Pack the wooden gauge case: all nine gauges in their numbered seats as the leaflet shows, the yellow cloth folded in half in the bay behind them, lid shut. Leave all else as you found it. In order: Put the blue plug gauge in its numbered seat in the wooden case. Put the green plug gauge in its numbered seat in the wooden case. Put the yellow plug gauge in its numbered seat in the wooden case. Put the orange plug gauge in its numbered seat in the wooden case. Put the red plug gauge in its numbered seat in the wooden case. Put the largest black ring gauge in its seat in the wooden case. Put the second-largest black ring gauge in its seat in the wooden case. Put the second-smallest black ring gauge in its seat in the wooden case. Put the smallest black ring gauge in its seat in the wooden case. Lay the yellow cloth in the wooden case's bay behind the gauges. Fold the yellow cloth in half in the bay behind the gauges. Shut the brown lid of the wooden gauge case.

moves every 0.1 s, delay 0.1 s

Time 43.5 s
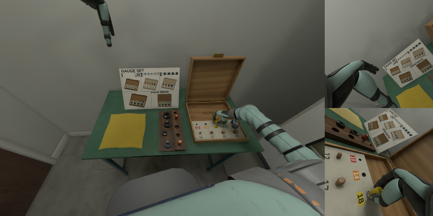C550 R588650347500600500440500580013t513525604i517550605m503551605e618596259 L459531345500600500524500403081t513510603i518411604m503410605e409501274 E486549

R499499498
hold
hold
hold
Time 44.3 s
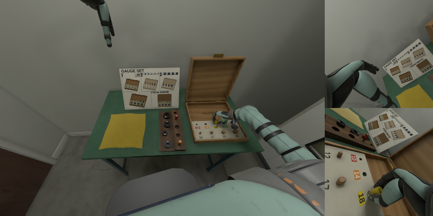C550 R588651347500600500440500580016t513524604i518551605m503552605e618597259 L459531345500600500524500403081t513510603i518411604m503410605e409501274 E486549

R500493499t500499500i500502500m500503500
R500484499t500498500i500503500m500503500
R498472498t500492500i500509500m500509500
R494463496t500487500i500514500m500514500
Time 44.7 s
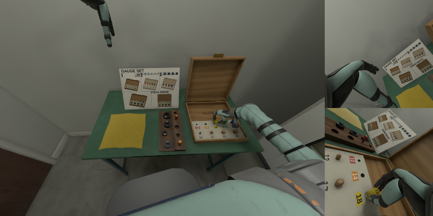C550 R588648347500600500440500580019t513522604i518554605m503554605e619595259 L459531345500600500524500403081t513510603i518411604m503410605e409501274 E486549

R480470488t500484500i500517500m500517500
R465483479t500489500e503498493
R458494475i500507500e497507492
R456500474e494512493
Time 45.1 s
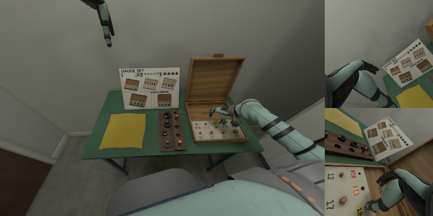C550 R578637341501600500440500580053t513507604i518571605m503572606e622590257 L459531345500600500524500403081t513510603i518411604m503410605e409501274 E486549

R455502474e491515495
R455503474e489519496
R455502474e486520498
R455502474e483523499
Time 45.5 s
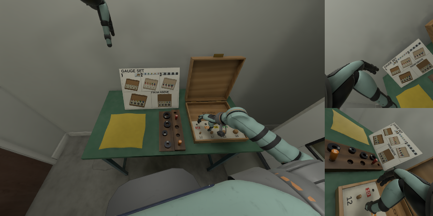C550 R558638330501600500440500580055t513505604i518573605m503573605e618596255 L459531345500600500524500403081t513510603i518411604m503410605e409501274 E486549

R455502474e480525499
R455502474e476526499
R456502474e473526499
R458502475
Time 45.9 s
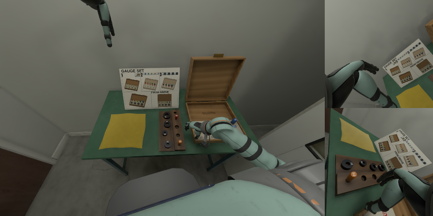C550 R541640320500600500441500580055t513505604i518573605m503573605e609608254 L459531345500600500524500403081t513510603i518411604m503410605e409501274 E486549

R466501480
R477500486
R489499492
R497499497
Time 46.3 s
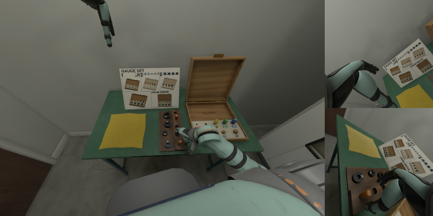C550 R526641312500600500440500580055t513505604i518573605m503573605e599616254 L460531345500600500524500403081t513510603i518411604m503410605e409501274 E486549

hold
hold
hold
hold
hold
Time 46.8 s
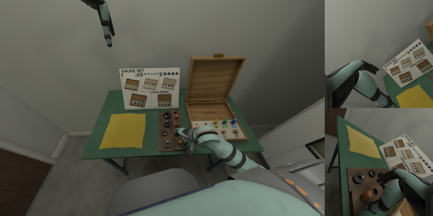C550 R525641311500600500440500580055t513505604i518573605m503573605e598617254 L460531345500600500524500403081t513510603i518411604m503410605e409501274 E486549

hold
R500499499
hold
R500499499
R500499499
hold
R500500499t500504500i500498500m501497500
R499505498t500510500i500492500m501491500
R499512498t500513500i500489500m500488500
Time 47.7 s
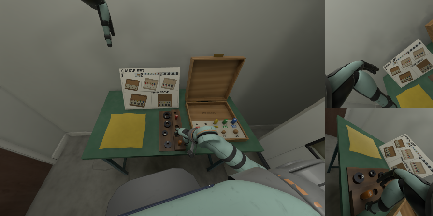C550 R525641312500600500440500580054t513506604i518573605m503573606e598617253 L460531345500600500524500403081t513510603i518411604m503410605e409501274 E486549

R500516498t500512500i500488500m500488500
R500518498t500510500i500488500m500487500
R500514499t500509500i500487500m500487500
R500508499t500509500i500489500m500494500
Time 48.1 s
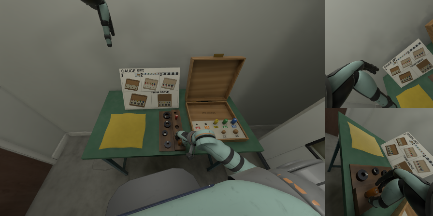C550 R525649311500600500440500580027t513519604i518559606m504559606e598617251 L460531345500600500524500403081t513510603i518411604m503410605e409501274 E486549

R499503499t500509500m500494499
R499500499t500502499i500497499m500498499
Rt501510496i499492496m500494497
Rt502517493i499487494m500493497
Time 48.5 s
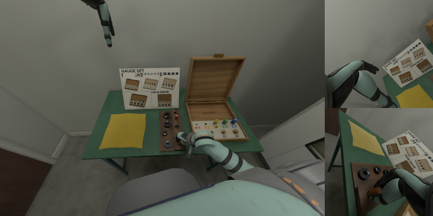C550 R525651311500600500440500580014t513525605i518551606m503552606e598617250 L459531345500600500524500403081t513510603i518411604m503410605e409501274 E486549

Rt502519493
R500498499t502520493i500487495m501492497
R500493499
R500485499i499487495
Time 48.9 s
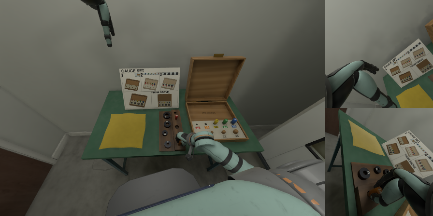C550 R525651311500600500440500580012t513526604i518550605m503550605e598617250 L460531345500600500524500403081t513510603i518411604m503410605e409501274 E486549

R499475499
R502468501
R512469508
R523475516
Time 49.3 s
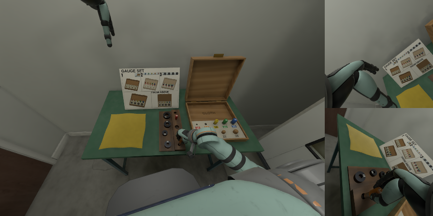C550 R526642312500600500440500580011t513526604i518549605m504550605e599616253 L460531345500600500524500403081t513510603i518411604m503410605e409501274 E486549

R532486523
R537496526e523479503
R539500527e520481500
R538500527e518482501
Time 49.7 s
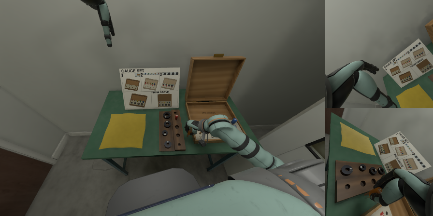C550 R539635321500600500440500580011t513526604i518549605m504550605e608608257 L460531345500600500524500403081t513510603i518411604m503410605e409501274 E486549

R537500527e515483503
R537500527e512485504
R537501527
R536503525
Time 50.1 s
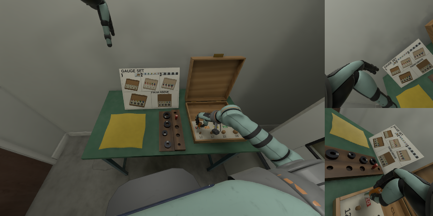C550 R556636334500600500440500580011t513526604i518548605m504550605e615600259 L459531345500600500524500403081t513510603i518411604m503410605e409501274 E486549

R531507521i499489496
R524511516
R516512511
R510511507
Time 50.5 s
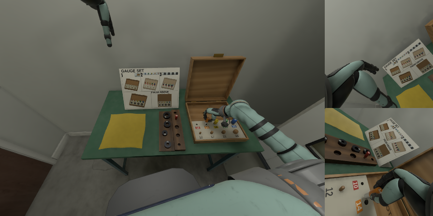C550 R569639343500600499440500580011t513526604i518548605m504550605e617597261 L459531345500600500524500403081t513510603i518411604m503410605e409501274 E486549

R505506503
R501501500
hold
hold
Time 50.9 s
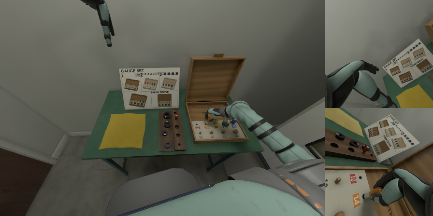C550 R573644346500600500440500580011t513526604i518548605m504550605e616598261 L459531345500600500524500403081t513510603i518411604m503410605e409501274 E486549

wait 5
R499499499
R499500500
R499502500
R499504499e495506499
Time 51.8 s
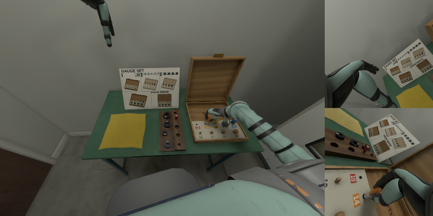C550 R573644347500600500440500580011t513526604i518548605m504550605e616598262 L459531345500600500524500403081t513510603i518411604m503410605e409501274 E486549

R499506498
R499508498
R499509499
R499508499
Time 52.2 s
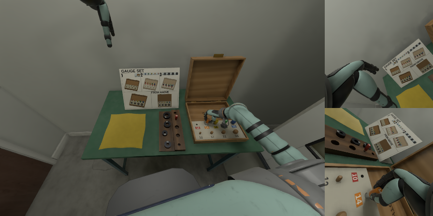C550 R573648346500600500440500580011t513526604i518548605m504550605e614601261 L459531345500600500524500403081t513510603i518411604m503410605e409501274 E486549

R500505499
R500502499
hold
hold
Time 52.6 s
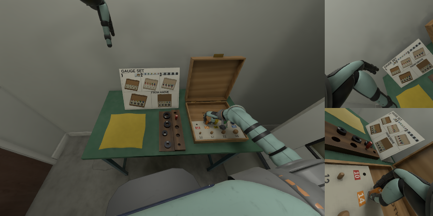C550 R573651347500600500440500580011t513526604i518548605m504550605e613602261 L459531345500600500524500403081t513510603i518411604m503410605e409501274 E486549

R499499499t501515495i500492497m500493497
R499500499t500505499i500497499m500498499
Rt500499500i500501500m500501500
R500498499t500499500
